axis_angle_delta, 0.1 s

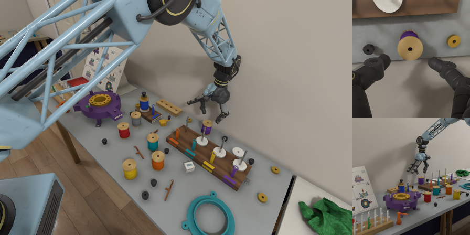R 511 -682 120, 4 3 -100, 86 51 5, 64, tips 0 -48 176, 30 125 157, 0 40 178, -30 124 157. Base. Camera -113 -321 645, 75 -22 -63, -22 -97 8

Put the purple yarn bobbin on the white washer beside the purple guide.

position: 0.0 0.0 -0.4; rotation: -0.47 -0.69 -0.55 0.3; gripper: 6.2; thumb: 0.0 0.2 0.0; index: 0.0 0.0 0.0; middle: 0.0 0.3 0.0; ring: 0.0 0.0 0.0
base: 0.0 0.0 0.0
